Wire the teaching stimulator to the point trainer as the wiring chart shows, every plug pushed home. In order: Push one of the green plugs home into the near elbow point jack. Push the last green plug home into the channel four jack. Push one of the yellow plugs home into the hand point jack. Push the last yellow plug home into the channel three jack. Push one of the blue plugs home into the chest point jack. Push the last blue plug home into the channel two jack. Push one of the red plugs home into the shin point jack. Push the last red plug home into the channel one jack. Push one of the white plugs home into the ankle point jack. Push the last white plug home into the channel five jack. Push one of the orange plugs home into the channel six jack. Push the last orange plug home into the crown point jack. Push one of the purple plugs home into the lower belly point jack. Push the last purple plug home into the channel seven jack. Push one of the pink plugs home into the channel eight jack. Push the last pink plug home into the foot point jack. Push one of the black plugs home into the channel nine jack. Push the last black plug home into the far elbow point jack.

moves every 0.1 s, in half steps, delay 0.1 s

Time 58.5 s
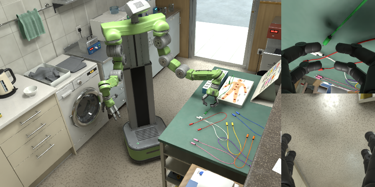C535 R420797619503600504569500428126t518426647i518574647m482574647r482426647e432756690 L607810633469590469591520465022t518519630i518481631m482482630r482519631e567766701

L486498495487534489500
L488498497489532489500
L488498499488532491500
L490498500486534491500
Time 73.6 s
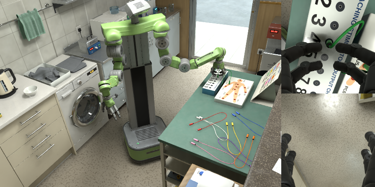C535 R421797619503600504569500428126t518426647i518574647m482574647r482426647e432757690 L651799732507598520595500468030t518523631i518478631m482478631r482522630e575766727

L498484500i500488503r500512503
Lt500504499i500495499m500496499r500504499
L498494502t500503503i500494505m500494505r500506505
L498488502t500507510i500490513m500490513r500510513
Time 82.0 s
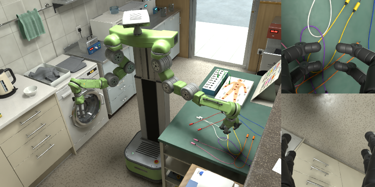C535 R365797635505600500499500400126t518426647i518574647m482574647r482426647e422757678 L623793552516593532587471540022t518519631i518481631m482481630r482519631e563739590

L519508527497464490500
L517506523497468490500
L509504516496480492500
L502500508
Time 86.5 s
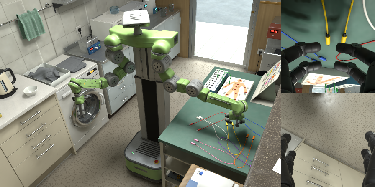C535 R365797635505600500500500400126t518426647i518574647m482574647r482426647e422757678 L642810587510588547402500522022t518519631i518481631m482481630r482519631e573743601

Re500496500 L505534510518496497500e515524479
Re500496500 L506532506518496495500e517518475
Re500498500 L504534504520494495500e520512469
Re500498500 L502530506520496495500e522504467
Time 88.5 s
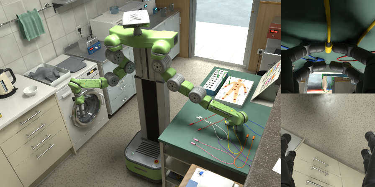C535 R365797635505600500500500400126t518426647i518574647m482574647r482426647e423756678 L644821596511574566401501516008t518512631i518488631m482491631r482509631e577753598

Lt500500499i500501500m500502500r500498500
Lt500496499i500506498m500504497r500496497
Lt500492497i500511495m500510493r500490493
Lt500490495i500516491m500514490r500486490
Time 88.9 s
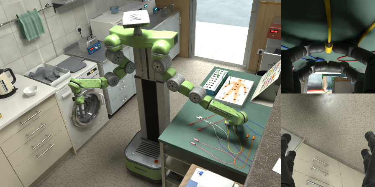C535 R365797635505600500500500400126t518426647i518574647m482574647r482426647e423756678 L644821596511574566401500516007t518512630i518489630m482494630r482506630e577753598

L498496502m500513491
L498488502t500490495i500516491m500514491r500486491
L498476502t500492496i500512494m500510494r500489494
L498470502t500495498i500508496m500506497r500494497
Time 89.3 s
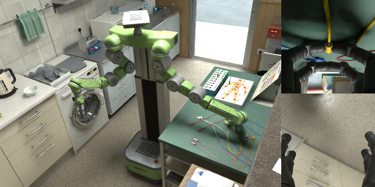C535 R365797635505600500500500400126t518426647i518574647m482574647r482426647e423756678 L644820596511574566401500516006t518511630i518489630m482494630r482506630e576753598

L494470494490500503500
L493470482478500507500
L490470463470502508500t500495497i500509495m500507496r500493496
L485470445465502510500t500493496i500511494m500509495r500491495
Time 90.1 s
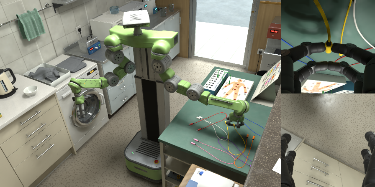C535 R365797635505600500500500400126t518426647i518574647m482574647r482426647e423756678 L638808574504594533402497519006t518511630i518489631m482494630r482506630e574746599

L475472405463502510500e503478484
L475476407463502510500e503482488
L476480415461502510500e500490494
L480482427461502510500e500500502
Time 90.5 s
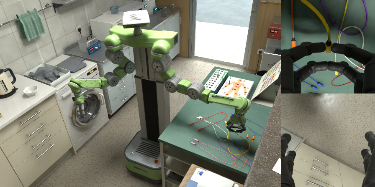C535 R365797635505600500500500400126t518426647i518574647m482574647r482426647e423756678 L632803553497600507403495522006t518511630i518489631m482494630r482506630e574743596

L485488447462502508500
L492494466462502508500
L495496484474502505500
L498498498490500501500
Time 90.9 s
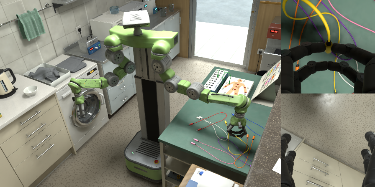C535 R365797635505600500500500400126t518426647i518574647m482574647r482426647e423756678 L629801541490598481403495525006t518511630i518489631m482494630r482506630e573746600

Lt501492495i500513492m500511493r500489493
Lt501496497i500508495m500506496r500494496
Li500508496m500506497r500494497
hold
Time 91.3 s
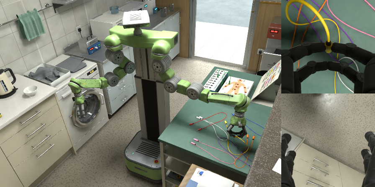C535 R365797635505600500500501400126t518426647i518574647m482574647r482426647e423756678 L629801541490597478403496525006t519512630i518489630m482494630r482506630e573746600

hold
B499500508
B497499522
B495498538
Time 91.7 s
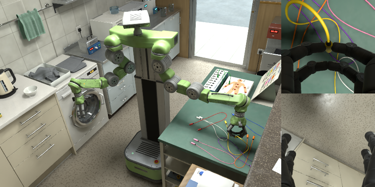C535 R366798633505600501501500400126t518426647i518574647m482574647r482426647e423756676 L631801543491597478403496523006t519512630i518489630m482494630r482506630e576746603

B494497551
B493496561
B492496566
L498496502498500500500 B492496566
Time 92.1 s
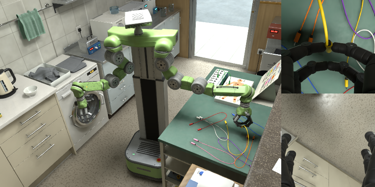C535 R377797614504600501520500402126t518426647i518574647m482574647r482426647e425756668 L655801577495597477400496504006t519512630i518489630m482494630r482506630e588746624

B493496561
B494497553
B496498540
B497499524
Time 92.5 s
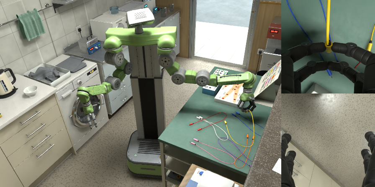C535 R388797601504600502535500406126t518426647i518574647m482574647r482426647e427756661 L669801606498597476401496489006t519512630i518489630m482494630r482506630e596746644

B499499511
B499500512
B497500526
B494500542
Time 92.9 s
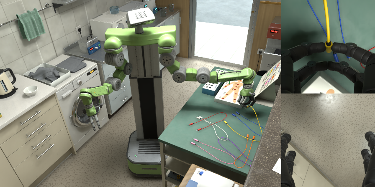C535 R394798595504600503541501409126t518426647i518574647m482574647r482426647e429756658 L673801619500597476402496483006t519512630i518489631m482494630r482506630e598746650

B492499554
L500498506 B492499562
B491499567
B491500566
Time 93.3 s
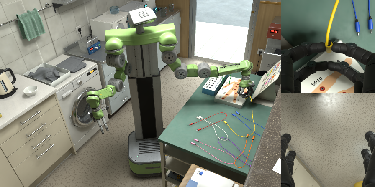C535 R410797586503600503555500416126t518426647i518574647m482574647r482426647e435756652 L682801653504597476406496467006t519512630i518489630m482494630r482506630e603746675

B492500560
B494499551
B496499537
B498500521
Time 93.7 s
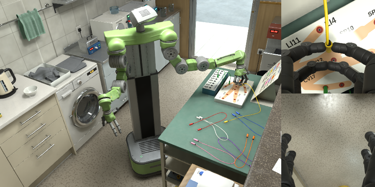C535 R428797577503600503568501427126t518426647i518574647m482574647r482426647e441756647 L685801690508597477413496452006t519512630i518489630m482494630r482506630e603746696

hold
hold
hold
hold
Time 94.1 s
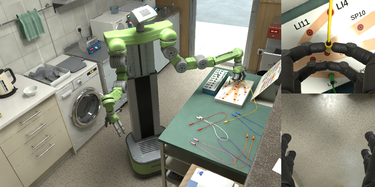C535 R431798576503600504570501429126t518426647i518574647m482574647r482426647e442756646 L685801694508597477414496450006t519512630i518489630m482494630r482506630e603746697

hold
L502486492492500494500
L509476478483502489500
L518480465475502485500
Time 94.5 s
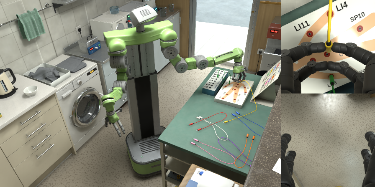C535 R431797576503600504570500428126t518426647i518574647m482574647r482426647e442756647 L686799692511596473413496450006t519512630i518489630m482494630r482506630e603746698

L526488453471502479500
L529504447469502478500t499495497i501508495m500507496r500493496
L529518447469502478500t499494497i501510495m500508495r500492495
L522530457471502479500t500493496i501512493m500510494r500490494
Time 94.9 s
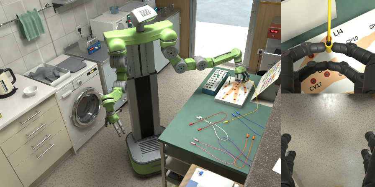C535 R431797576503600504570500428126t518426647i518574647m482574647r482426647e442756647 L693799679525583451412498453006t518512630i518489630m482494630r482506630e601751698

L513538471477502483500t500492495i501513492m500511493r500489493
L507524486487500489500t500491495i501514491m500512492r500488492
L500506498t500490494i501516490m500514491r500486491
Lt500491495i501514492m500512493r500488493
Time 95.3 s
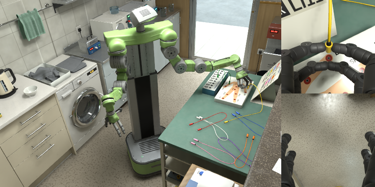C535 R431797576503600504570500428126t518426647i518574647m482574647r482426647e442756647 L696804675531576442412500453006t518511630i518489630m482494630r482506630e600755698

Lt500494497i501509495m500507496r500493496
Lt500496498i501508496m500506497r500494497
L498502502i501507496m500505497r500495497
L494510506t500497498i501506497m500504498r500496498
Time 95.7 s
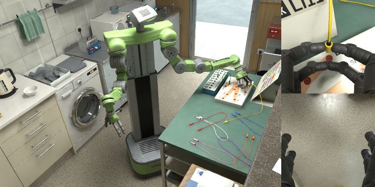C535 R431797576503600504570500428126t518426647i518574647m482574647r482426647e442756647 L695804675531575442412500453006t518512631i518489631m482494630r482506630e600756698

L490518509i501505497m500503498r500497498
L490524509i501504497
L494522506t500498499i501504498m500502499r500498499
L496514504i501504498
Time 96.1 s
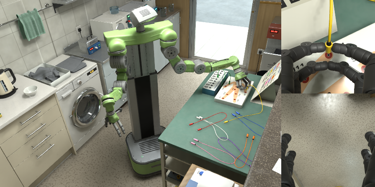C535 R431797576503600504570500428126t518426647i518574647m482574647r482426647e442756647 L694809676531575442412500453007t518512630i518489630m482494630r482506630e599758699

Li501504498
Li501504498
Li501504498
hold
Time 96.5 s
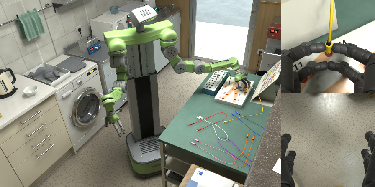C535 R431797576503600504570500428126t518426647i518574647m482574647r482426647e442756647 L694810677531575442412500453007t518512631i518489631m482494630r482506630e599758699

hold
L496498500
L496498498
L496502498
L498508500
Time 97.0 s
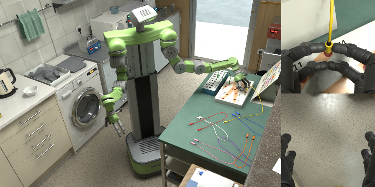C535 R431797576503600504570500428126t518426647i518574647m482574647r482426647e442756647 L694810676531575442412500453007t518512631i518489631m482494630r482506630e598758699

L496508504504500504500
L496500508512500509500
L494500508519500511500
L494498508521500511500
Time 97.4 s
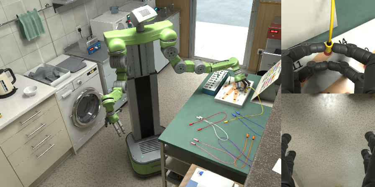C535 R431797576503600504570500428126t518426647i518574647m482574647r482426647e442756647 L693811677528580447412499453007t518512631i518489630m482494630r482506630e600756698

L496496506516498507500
hold
hold
L498498504
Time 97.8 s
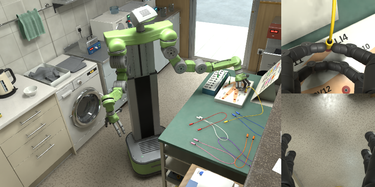C535 R431797576503600504570501428126t518426647i518574647m482574647r482426647e442756647 L693812678525586454412500453006t518512630i518489630m482494630r482506630e601755696

L496498506
L496498508
L496498508
L498498504500502502500
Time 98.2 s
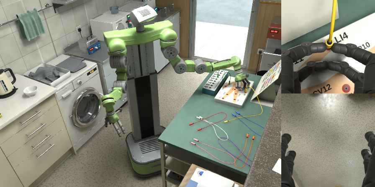C535 R431797576503600504570500428126t518426647i518574647m482574647r482426647e442756647 L692812679525586454412500452006t518512630i518489630m482494630r482506630e600755697

hold
L498498500500500500500
hold
hold
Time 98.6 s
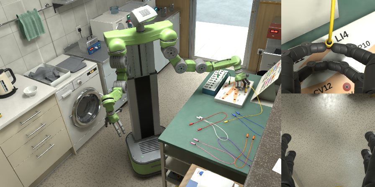C535 R431797576503600504570500428126t518426647i518574647m482574647r482426647e442756647 L692812679524586454412499453006t518512630i518489630m482494630r482506630e601755697

L498500502504500502500
L498502502510500504500t500495498i501506498m500506497r500494497
L498506502512500507500t500493496i501510495m500509494r500491494
L496508502512500507500t500492496i501511495m500510494r500490494
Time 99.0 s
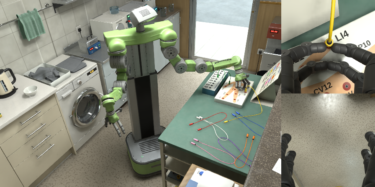C535 R431797576503600504570500428126t518426647i518574647m482574647r482426647e442756647 L692812680522588458412500453006t518511630i518489631m482494630r482506630e602753696

L496508502512500507500t500492495i501513493m500511493r500489493
L496508502512500507500t501490494i501515491m500513491r500487491
Lt501489493i501517489m500515490r500485490
L498504500t500488492i501519487m500517488r500483488
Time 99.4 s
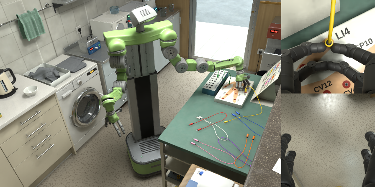C535 R431797576503600504570500428126t518426647i518574647m482574647r482426647e442756647 L692813680518592465412500453006t518511630i518489631m482494630r482506630e604752694

Lt500486490i501521485m500519486r500481486
Lt500485489i501523484m500520485r500480485
hold
Lt500488492i500519488m500516489r500483489
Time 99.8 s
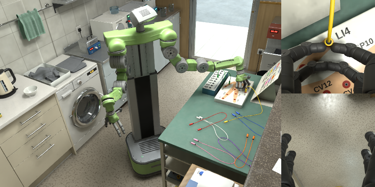C535 R431797576503600504570500428126t518426647i518574647m482574647r482426647e442756647 L692813680518592466412500453006t519511630i518489631m482495629r482505629e604752694

L498500502t500495497i500508496m500507496r500493496
L498496500t499500500i500500501m500500501r500499500
L498486498508500504500t500501500i500499500m500499500r500501500
L500474494516500509500t500502500i500497500m500498500r500502500
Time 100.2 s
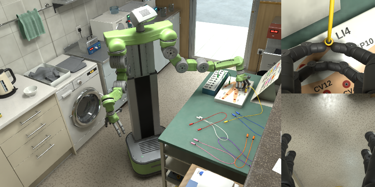C535 R431797576503600504570500428126t518426647i518574647m482574647r482426647e442756647 L692813680517593467412499453006t519511631i518489631m482494630r482506630e605750693

L502468492520500509500t500503500i500497500m500498499r500502499
L500470494520500509500t500506500i500494500m500495500r500505500
L498478496514500507500i500496499m500493500r500508500
Lt500501500i500498500m500493501r500507501
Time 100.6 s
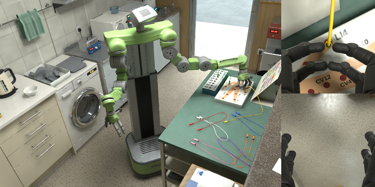C535 R431798576503600504570501428126t518426647i518574647m482574647r482426647e442756647 L692807679511597480412500453015t519516631i518485631m482490630r482510630e609744689

hold
Lt500495500i500502500m500502501r500498501
Lt500494500i500505500m500504501r500495501
Li500505500m500505500r500495500
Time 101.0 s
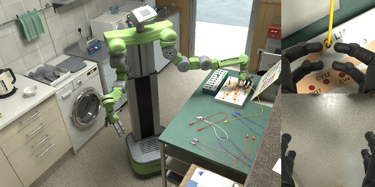C535 R431797576503600503570500428126t518426647i518574647m482574647r482426647e442756647 L692807679510598481412500453014t519514631i518484631m482486631r482514631e609744689

Lt500499499i500502499m500502499r500498499
Lt500496497i500507496m500508496r500493495
Lt500501499i500501499m500501499r500498499
L498500502t500497498i500506497m500506497r500494497
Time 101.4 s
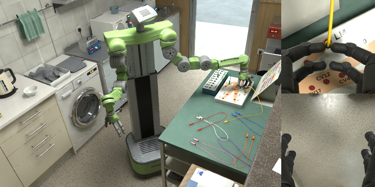C535 R431797576503600504570500428126t518426647i518574647m482574647r482426647e442756647 L692807679510598481412500453003t519510629i518490629m482492629r482508629e609744689

L498510502t500497498i500507497m500506497r500494497
L496522502t500499500i500503499m500503499r500497499
L494530502t500498500i500504499
L492538500m500502499
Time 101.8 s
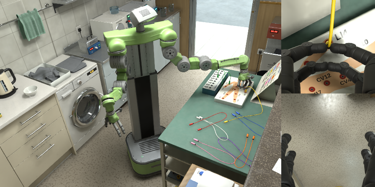C535 R430798576503600504570500428126t518426647i518574647m482574647r482426647e442756647 L693809679511597481412501453003t519510627i518491628m482493629r482506629e609745689

L492536500m500503499r500496499
Lt500497500i500506499m500505498r500495498
Lt500496500i500508498m500506497r500494497
hold
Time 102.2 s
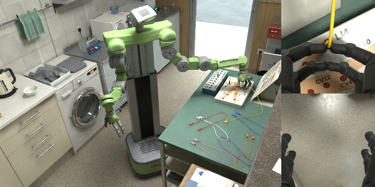C535 R430798576503600503570500428126t518426647i518574647m482574647r482426647e442756647 L692810679512597480412501453003t519510627i518490628m482494629r482506629e609746690

hold
L494516498t500499501i500505500m500502498r500498498
L494504498t500503503i500498502m500495501r500505501
L496494498t500507503i500494503m500490502r500510502
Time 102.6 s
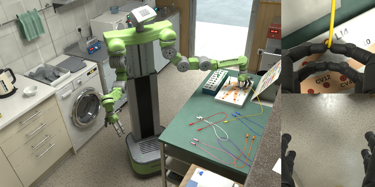C535 R431797576503600503570500428126t518426647i518574647m482574647r482426647e442756647 L692810679511598481412500453005t519511629i518490628m482492629r482508629e608746690

L496482498t500504503i500496503m500494502r500507502e502496498
L496466498500496504500t500507501i500491502m500491501r500509501e506486498
L494454500500488508500e512476499
Re500502500 L492450496497482512500i500496500e514462499
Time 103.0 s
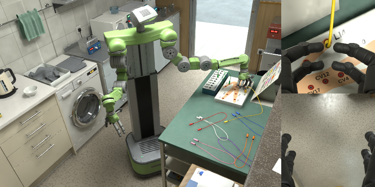C535 R431797576503600504570501428126t518426647i518574647m482574647r482426647e442756647 L692804678508598481414497449019t519518630i518482631m482483631r482517631e609743689

L490452492497476514500
L489454485497472516500r500501500
L483460481497470518500e512474493
L479462471497470518500e507488488
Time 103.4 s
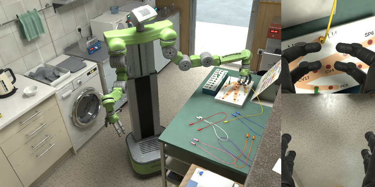C535 R431797576503600503570500429126t518426647i518574647m482574647r482426647e442757646 L689794675501598480427487433022t519519630i518481631m482481631r482519631e612735688

L472470463497472518500e503494484
L464474450499474516500e495500478
L459482442499478514500
L470490458500486510500
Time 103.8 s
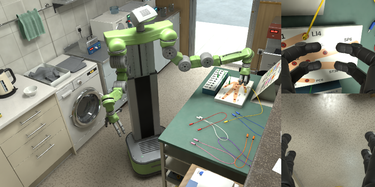C535 R431797576503600504570500428126t518426647i518574647m482574647r482426647e442757646 L681789663493597479445479419022t519519630i518481631m482481631r482519631e609735683

L487496485
hold
hold
L500498502498516496500
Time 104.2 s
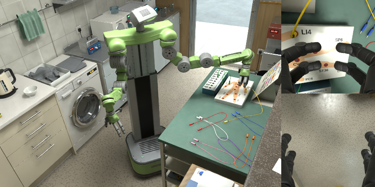C535 R431797576503600504570500428126t518426647i518574647m482574647r482426647e442757647 L681789662492597479447478418022t519519630i518481631m482481631r482519631e609734682

L498496502498532492500
L498496502498538492500
L498496502498538492500
L498498500498538492500
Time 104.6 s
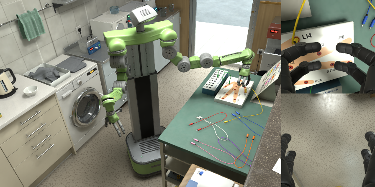C535 R431797576503600504570500428126t518426647i518574647m482574647r482426647e442757646 L681788663492598480426481436022t519519630i518481631m482481631r482519631e610735682

L498500498498536492500
L498498498498536492500
L496500498498536494500
L496500496498538494500
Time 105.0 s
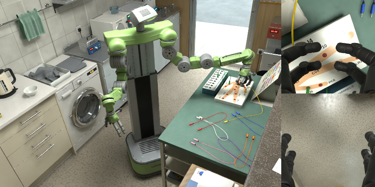C535 R431797576503600504570500428126t518426647i518574647m482574647r482426647e442757646 L681789662492598481410484459022t519519630i518481631m482481631r482519631e610737681

L496498494498538492500e500512494
L494500492498536492500
L494502492498536494500
L495500490496536494500
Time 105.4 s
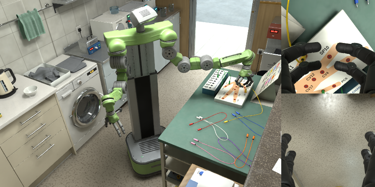C535 R431797576503600504570500428126t518426647i518574647m482574647r482426647e442757646 L681789660492598482401489487022t519519630i518481631m482481631r482519631e610739680

L495500490496536494500
L493502490498538494500
L495500488498538492500
L493502486498536492500
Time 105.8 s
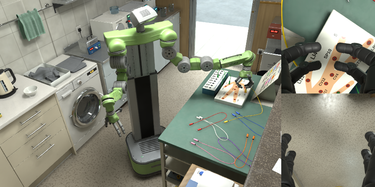C535 R431797576503600504570500428126t518426647i518574647m482574647r482426647e442757646 L680790657492598482401494516022t519519630i518481631m482481631r482519631e610741679

Re500498500 L493502486498536494500e499518490
L491502484498538494500
L491502484498538494500
L491504484498536494500
